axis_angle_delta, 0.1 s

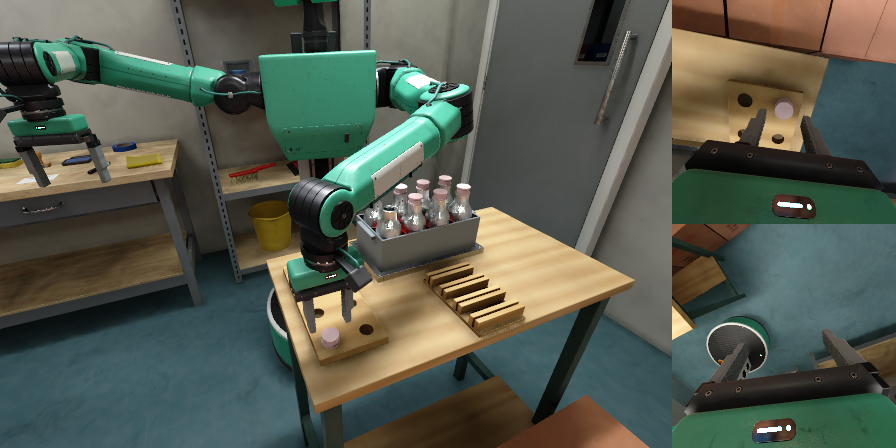R 440 -536 257, 0 0 -100, 0 -100 0, 110. L 719 -43 70, 1 0 -100, 25 -97 0, 52. Base. Camera 1114 -58 466, -88 8 -48, 11 99 -4

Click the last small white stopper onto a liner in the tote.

right position: 0.0 0.0 0.0; rotation: -0.99 -0.08 -0.08 0.1
left position: 0.1 0.0 -1.0
base: 0.0 0.0 0.0
